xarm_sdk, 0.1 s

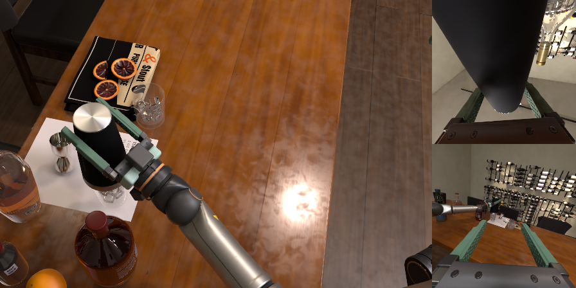R 396 -12 327, 47 88 -7, 88 -46 10, 80. L 636 590 264, 87 37 34, -39 92 2, 71. Camera 119 688 921, 45 -33 -83, -53 -85 5
right.set_servo_cartesian([396.3, -11.7, 327.0, 125.2, -82.9, 117.1])
right.set_gripper_position(850)
left.set_servo_cartesian([635.8, 589.9, 264.0, 3.0, 70.1, 26.1])
left.set_gripper_position(753)

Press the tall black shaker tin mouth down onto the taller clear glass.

right.set_servo_cartesian([395.7, -12.2, 326.9, 124.9, -82.9, 117.4])
left.set_servo_cartesian([636.1, 590.2, 262.9, 3.0, 70.1, 26.1])
left.set_gripper_position(850)
